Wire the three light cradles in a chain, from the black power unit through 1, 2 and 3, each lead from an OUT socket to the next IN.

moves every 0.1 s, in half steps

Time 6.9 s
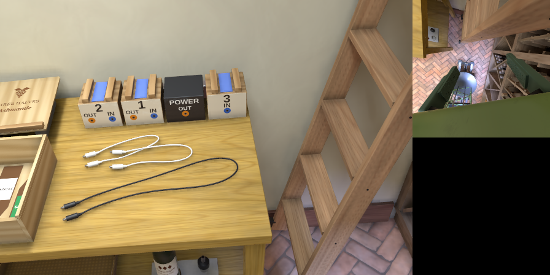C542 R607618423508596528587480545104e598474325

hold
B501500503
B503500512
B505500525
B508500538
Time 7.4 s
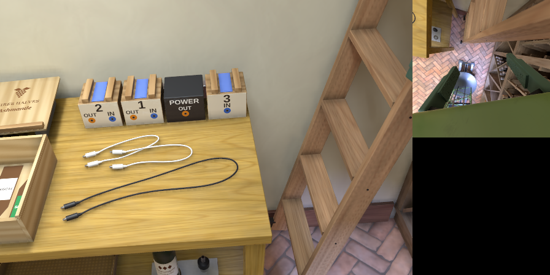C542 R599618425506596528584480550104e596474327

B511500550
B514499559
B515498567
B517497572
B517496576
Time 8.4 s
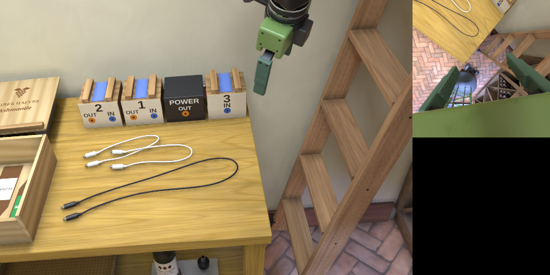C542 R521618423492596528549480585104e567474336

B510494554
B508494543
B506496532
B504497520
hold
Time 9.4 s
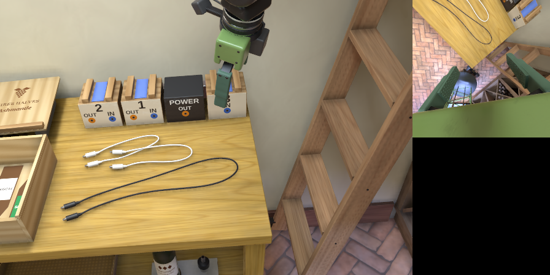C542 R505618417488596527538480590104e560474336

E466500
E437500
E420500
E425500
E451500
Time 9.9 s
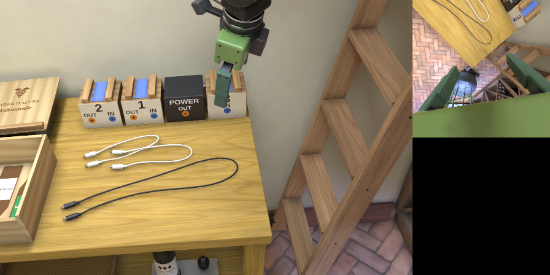C542 R505618417488596527538480590104e560474336

hold
hold
hold
hold
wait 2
R479516511500486496460
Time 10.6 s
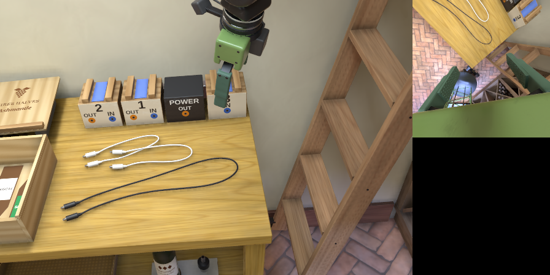C542 R505618417488596526538480590104e560474336

R458534524497470492460
R448544531498454489460
R453540527498442489460
R454536525501436490460
R452540528501434490460
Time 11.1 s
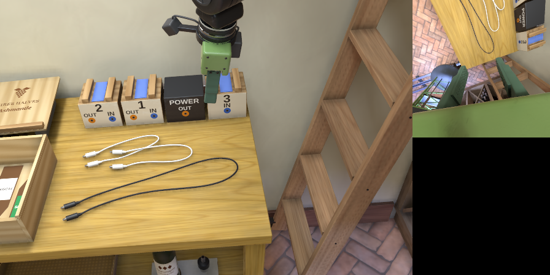C542 R493628424487597520494479598053e548480350

R452538528502434492472
R452538526500434493500
R451540527503432493500
R451540527504432495500
R453538527505434497500
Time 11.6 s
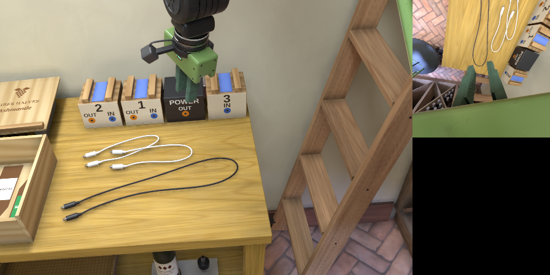C542 R480639431484598512437480575025e536488364

R452538528506434498500
R451540527506432498500
R451538527507432500500
R451538527508434502500
R452538528509434504500
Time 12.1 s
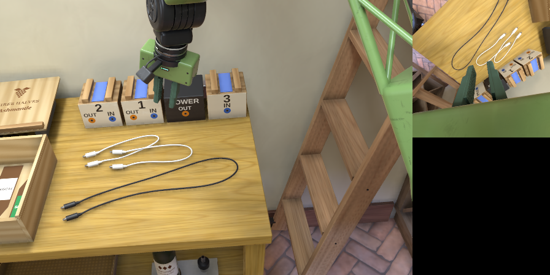C542 R467649439479598507405478524025e526498377

R451540527509434504500
R451540527512434504500
R451538527513434506500
R452538528513434506500
R452538528516434506500
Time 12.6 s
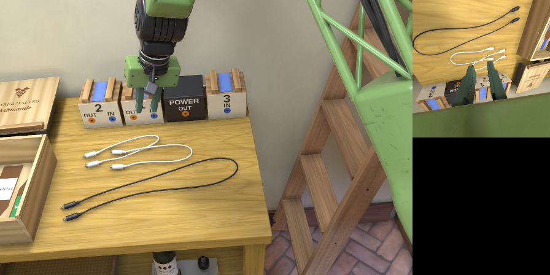C542 R454659446473596502410475463025e516509388

R451540527516434506500
R451538527517436508500
R450538529520436509500
R452538528520436509500
R452538528521436510500
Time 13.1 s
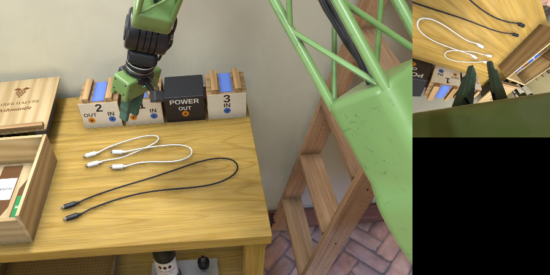C542 R440670453466594499449481416025e508521397

R450538529524438511500
R452540528524440511500
R451538527523442509500
R454536529520456509500
R460532523513474506500
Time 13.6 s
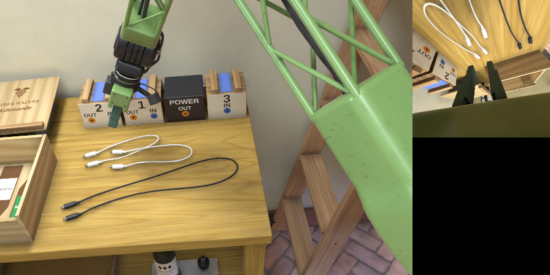C542 R427680461459591498500497400025e500533406

R475520513507488503500
R490508506
hold
R500498500
hold
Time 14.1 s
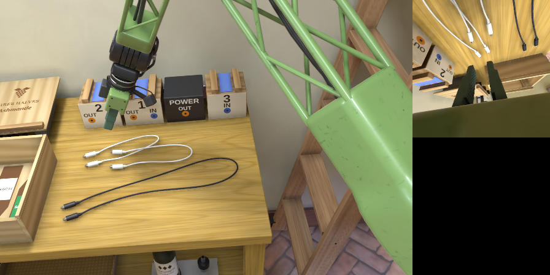C542 R424683463458591498505500400025e498537407

hold
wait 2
R508528509
R516556518499500503500
R519578526
R518580524499500503500
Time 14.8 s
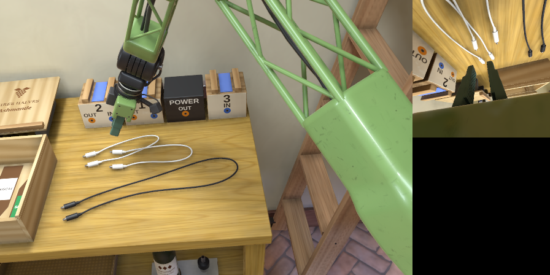C542 R427693466457590498505500400025e497543413

R509568518
R500550512501500502500
R499526506
R499510503
hold
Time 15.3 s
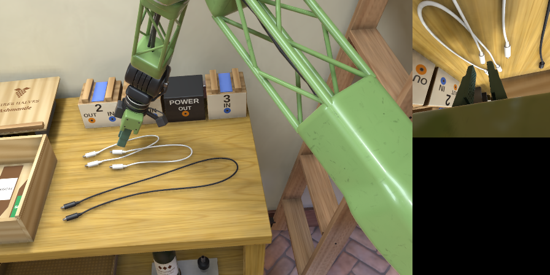C542 R428704469456590498505500400025e495552419

hold
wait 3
R492516498500508500500
R483532499500516500500
R481540500500516500500
R484534501500512500500
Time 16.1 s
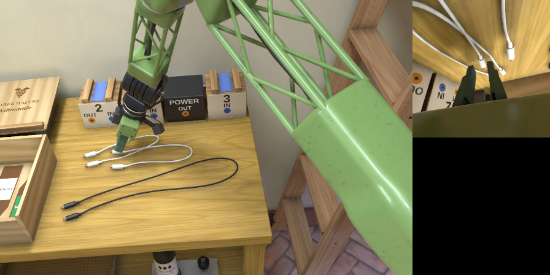C542 R425710469456590501497500400025e492556419

R487524501
R488520500
hold
hold
R498504501500500500475
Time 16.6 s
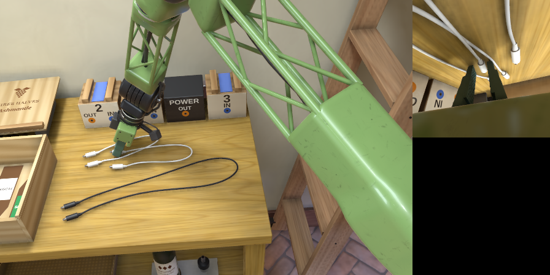C542 R423713469456590502494500400024e490559419

hold
hold
hold
R500500500
hold
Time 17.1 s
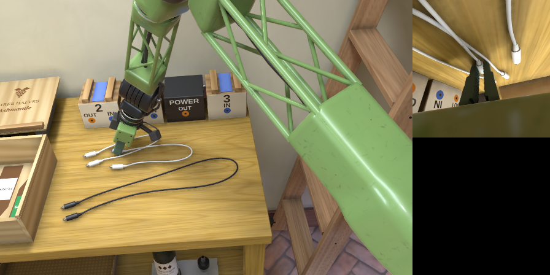C542 R423714469456590502494500400011e490559420

hold
hold
R502496499
R503472501503506501500
R509446504503514501500
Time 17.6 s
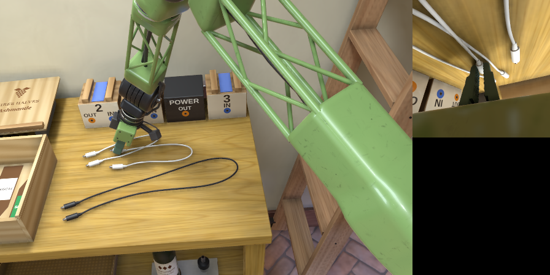C542 R423712469456590504493500400011e490557419

R526436507502530499500
R545446514498544497500
R560464516497554495500
R568480518497556495500
R572496520497556495500
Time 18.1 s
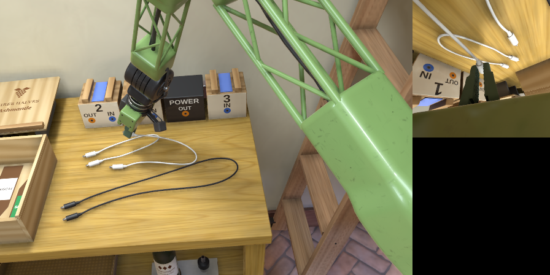C542 R435699473463591519454500411011e497544413

R574502519497554495500
R576506518498554497500
R576506518498556497500
R575506521501556497500
R575508521502556499500
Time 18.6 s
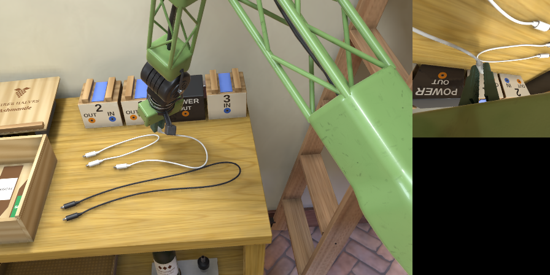C542 R455700478478592532416500445011e502540414

R573510525503554498500
R568514532506554498500
R556520540507552500500
R543524546508544502500
R526522545506528501500
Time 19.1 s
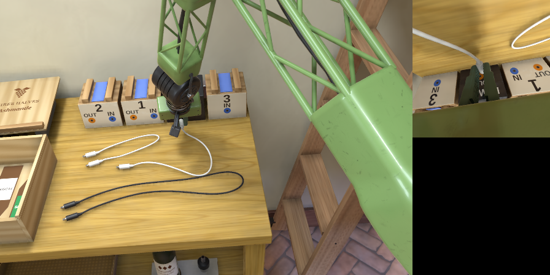C542 R471704488496590543401501489011e504544418

R509520537504512502500
R501512523503504501500
R500506512
hold
hold
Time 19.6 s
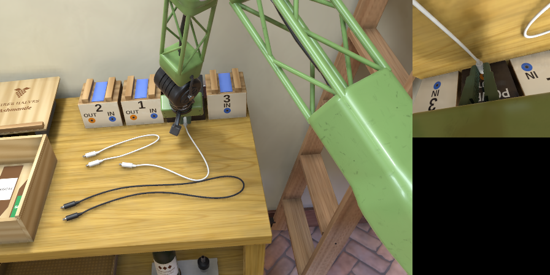C542 R473707493498589545400500495011e504548421

hold
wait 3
R500500507498500501500
R500498514
R501500516
R501500513
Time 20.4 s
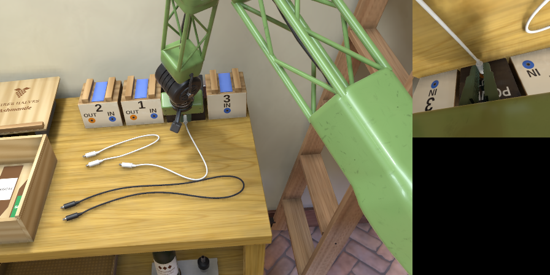C542 R473707496498590544400500495011e504548422

R499500513
R499500513
R499500513
R499498513
R498498515500500500500
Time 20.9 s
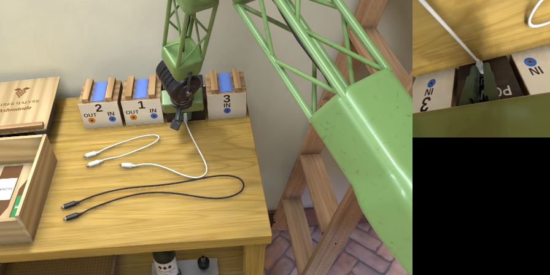C542 R473707498498590544400500495011e505549423

R497500518
hold
hold
R498500504
R499500498
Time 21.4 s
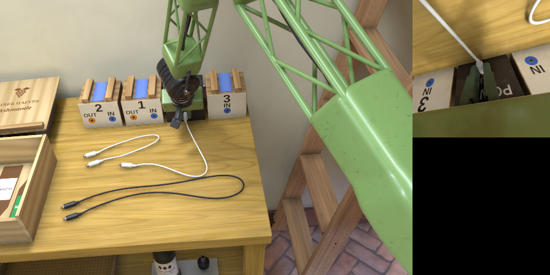C542 R473707499498590543400500495011e505550424

R500500496
R501500497
hold
hold
R500500500500500500514
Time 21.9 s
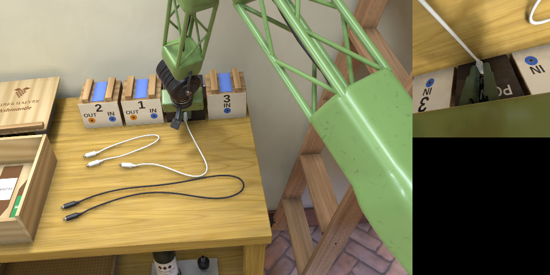C542 R473707499498590544400500495011e505550424

hold
hold
hold
hold
hold
R496478483500494500500
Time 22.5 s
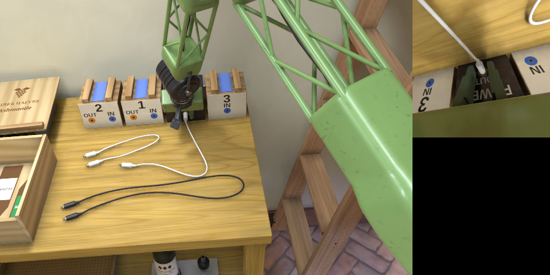C542 R472707498498590544400500495025e505550424

R490456466499488498500
R479452452496472498500
R469470448493456497500
R464486447493448497500
R458490446494446499500
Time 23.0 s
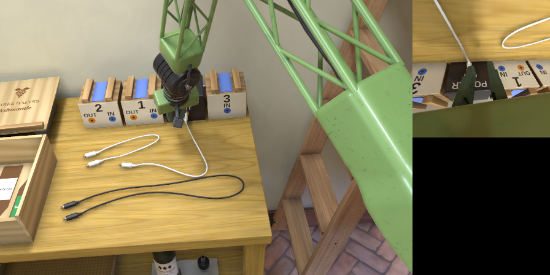C542 R465698486485591538408501461025e506540416

R456496445494446499500
R457500447496446498500
R456500445497446499500
R456502445498448501500
R457500447499448503500
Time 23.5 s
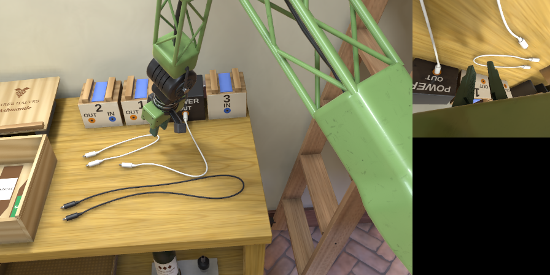C542 R453698471471593524437501422025e504537412

R455502448499446503500
R455502448500446504500
R456506450502446506500
R457510454502450506500
R458516460500456504500
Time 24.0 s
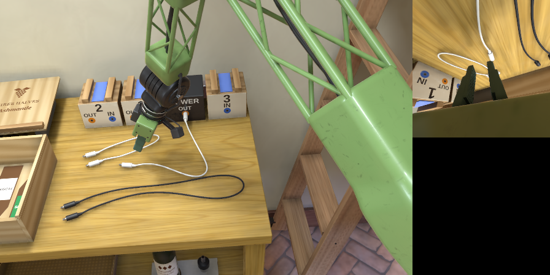C542 R441699458459591509481501402025e500538411

R466524472499470503500
R475526483499484503500
R484520494
R493510497
R497504499
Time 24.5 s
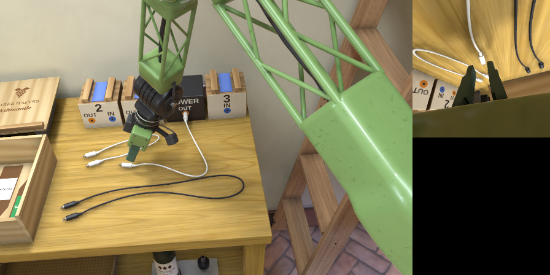C542 R436704455457590504491500400025e496543412

hold
R500500500
hold
R500502500
R492516498
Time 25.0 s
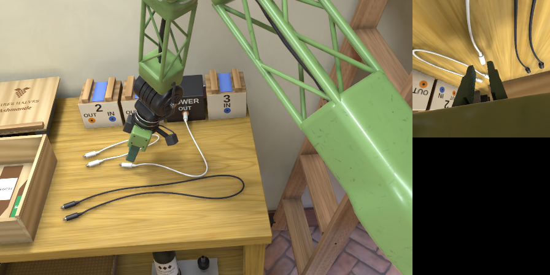C542 R436705455457590504491500400025e496544412

R485532498500502500500
R480540498
R482536502499504503500
R487528501
R491518501500500500500
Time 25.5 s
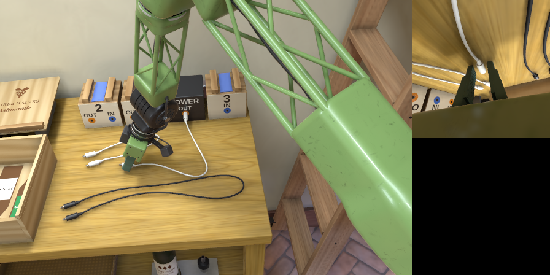C542 R432713455456590504489500401025e491551415

R496508500
hold
hold
R500502500500500500475
hold
hold
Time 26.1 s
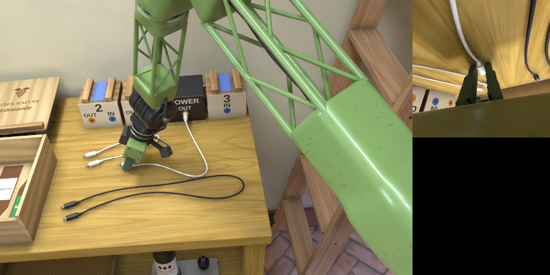C542 R432714455457590504490500401013e490552415

hold
hold
hold
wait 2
R499474503501506502500
R503450508503516501500
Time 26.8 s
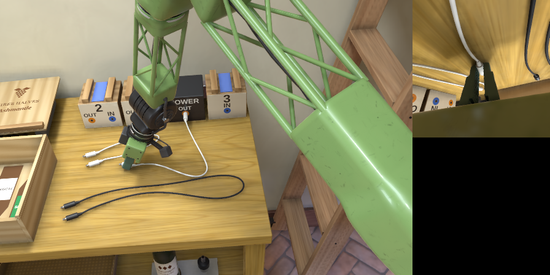C542 R431713455456590505488500401012e491551414

R510442515503530498500
R516456525500544496500
R521470536498552494500
R525480543500552496500
R526490545500552496500
